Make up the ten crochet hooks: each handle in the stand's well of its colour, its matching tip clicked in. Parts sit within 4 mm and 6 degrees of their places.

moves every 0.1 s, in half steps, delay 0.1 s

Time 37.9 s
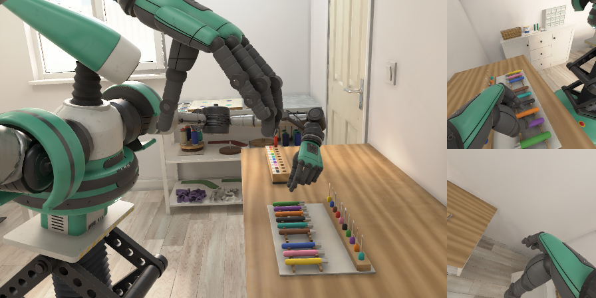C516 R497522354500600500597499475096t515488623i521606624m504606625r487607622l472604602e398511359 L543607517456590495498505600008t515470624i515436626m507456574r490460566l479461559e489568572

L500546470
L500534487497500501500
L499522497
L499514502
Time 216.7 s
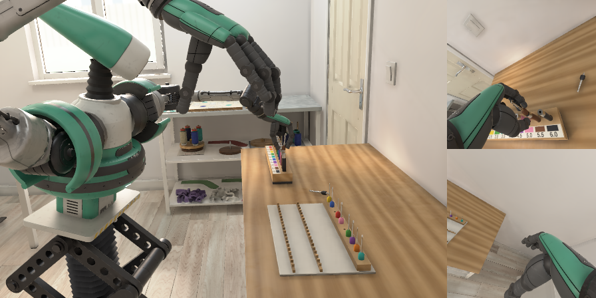C516 R500521378500600500597500478096t515488623i521606624m504606625r487607622l472604602e400511382 L546599593505600502405505468020t515471625i524436626m507435625r490459565l479461559e444555622

L504500500499500514500
L509498499500500526500
L508498497501500520500
hold
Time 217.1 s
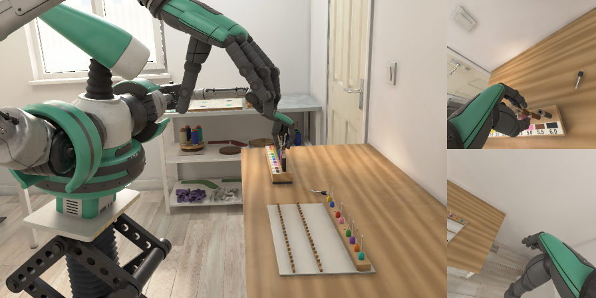C516 R500521378500600500597499478096t515488623i521606624m504606625r487607622l472604602e400511382 L547598593494600502405495468020t515471625i524436626m506436625r490460566l479461559e449553621

hold
hold
hold
Lt500497500i500504500m500502500
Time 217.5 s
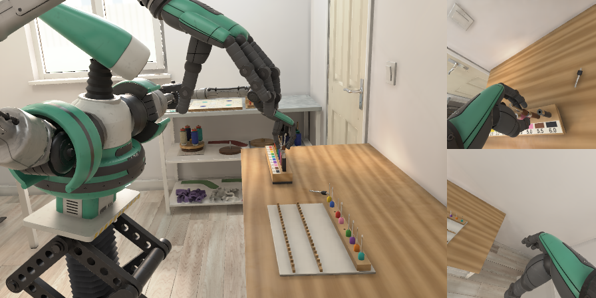C516 R500521378500600500597499478096t515488623i521606624m504606625r487607622l472604602e400511382 L547598593493600502406494468020t515471625i524436626m506436625r490460566l479461559e450553621

Lt500494500i500506500m500504500
Li500506500
Lt500495500i500506500m500504501
Lt500495500i500506500m500504501
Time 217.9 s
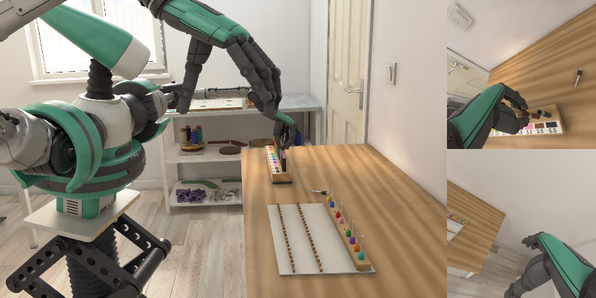C516 R500522378500600500597500478096t515488623i521606624m504606625r487607622l472604602e400511382 L547599593493600502406494468011t515466625i524441626m506439625r490460566l479461559e450553621

Lt500495500i500506500m500505500
Lt500498499i500502499m500502499
Lt501488495i498506497m500506496r500500499l500500499
Lt502478490i497510495m500510494r500500497l501500497
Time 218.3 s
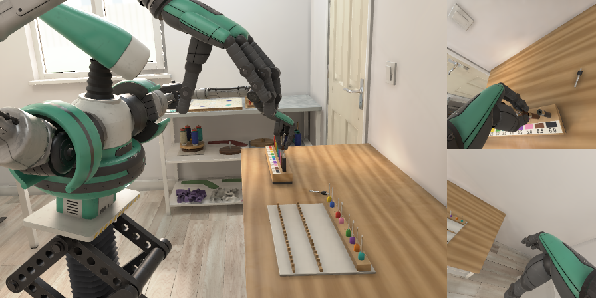C516 R500522378500600500597500478096t515488623i521606624m504606625r487607622l472604602e400511382 L547598593493600502406494468005t515465625i524446626m506442626r490460566l479461559e450553621

Lt503471487i497513494m499513493
L500498500t503473488r500500497
Lm499514493r500500497l501500497
Lt502479490
